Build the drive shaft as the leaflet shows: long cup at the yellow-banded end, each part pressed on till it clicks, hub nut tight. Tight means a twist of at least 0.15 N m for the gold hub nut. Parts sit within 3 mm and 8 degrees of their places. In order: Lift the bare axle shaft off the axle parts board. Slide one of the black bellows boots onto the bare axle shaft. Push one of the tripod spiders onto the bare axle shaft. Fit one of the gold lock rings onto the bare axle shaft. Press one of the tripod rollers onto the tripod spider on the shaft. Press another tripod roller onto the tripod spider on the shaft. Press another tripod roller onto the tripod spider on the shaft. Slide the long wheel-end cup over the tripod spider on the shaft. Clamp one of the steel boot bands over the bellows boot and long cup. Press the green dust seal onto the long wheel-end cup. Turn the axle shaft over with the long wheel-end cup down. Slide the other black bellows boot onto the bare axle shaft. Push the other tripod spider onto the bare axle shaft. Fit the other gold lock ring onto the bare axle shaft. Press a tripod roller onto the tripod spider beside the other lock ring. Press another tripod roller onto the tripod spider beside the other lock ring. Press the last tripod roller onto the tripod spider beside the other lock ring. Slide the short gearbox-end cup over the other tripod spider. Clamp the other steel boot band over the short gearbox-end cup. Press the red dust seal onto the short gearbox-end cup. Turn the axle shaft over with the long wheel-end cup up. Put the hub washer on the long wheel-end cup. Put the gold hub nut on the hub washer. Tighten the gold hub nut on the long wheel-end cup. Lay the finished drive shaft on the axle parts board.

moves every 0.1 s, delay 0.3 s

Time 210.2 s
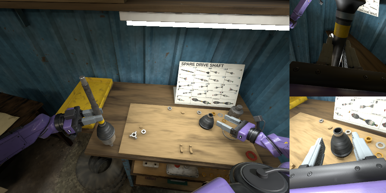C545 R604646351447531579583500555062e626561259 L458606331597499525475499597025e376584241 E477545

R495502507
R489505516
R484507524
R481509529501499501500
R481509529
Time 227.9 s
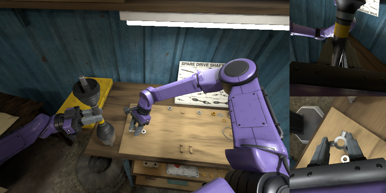C545 R486650337465589469440504580039e571557327 L457606331597499525475499597025e376584241 E477545

R508423471495496495500
R506423473495496496500
R504422475496497497500
R501422477497498498500e505474479
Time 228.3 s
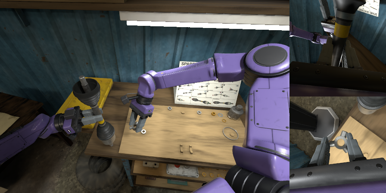C545 R490624326472588462435512575039e578543320 L457606331597499525475499597025e376584241 E477545

R499421480498498498500e501474479
R494421483499499499500e496474481
R489421488500500501500e491476483
R481424496502502502500
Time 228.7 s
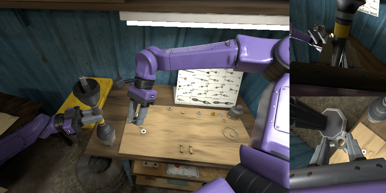C545 R492597318477587457434518573039e582535312 L457606331597499525475499597025e376584241 E477545

R473428505504503504500
R462437517506505505500
R453447527507506507500
R448463536508507508500
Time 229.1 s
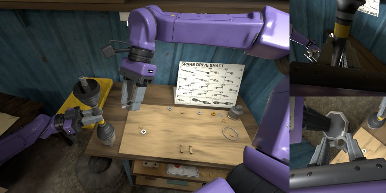C545 R488570313477588458434517573039e579526306 L457606331597499525475499597025e376584241 E477545

R448478539508507508500
R456495535506505506500
R467506527504503504500e469504506
R480511517502502502500
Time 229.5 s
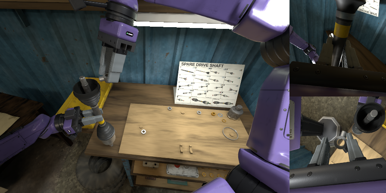C545 R476552320470589465437509577039e565521305 L457606331597499525475499597025e376584241 E477545

R489509510
hold
hold
hold
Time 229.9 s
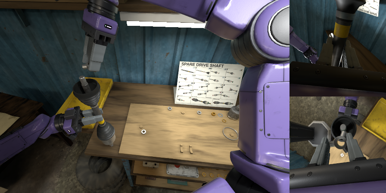C545 R461551331463589473441500581039e553521307 L458606331597499525475499597025e377584241 E477545

hold
R499500500
R499500499
R498501498
R497501497
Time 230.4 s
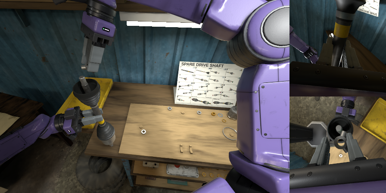C545 R460552332462589473441499581039e552522307 L457606331597499525475499597025e376584241 E477545

R495502497
R495502496
R495502496
R495502496
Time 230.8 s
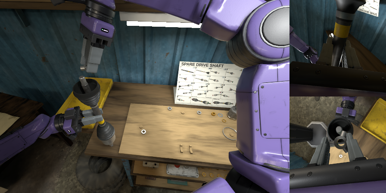C545 R459552332462589473441499581039e552522307 L457606331597499525475499597025e376584241 E477545

R495502496499500500500
R495502496
R496501496
R496501496
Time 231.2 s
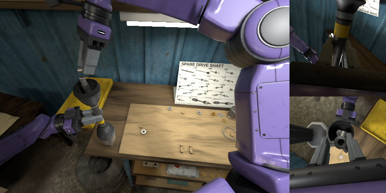C545 R457553330462589473441500581039e551522307 L457606331597499525475499597025e376584241 E477545

R496502496
R495502496500500499500
R495502496
R495501496
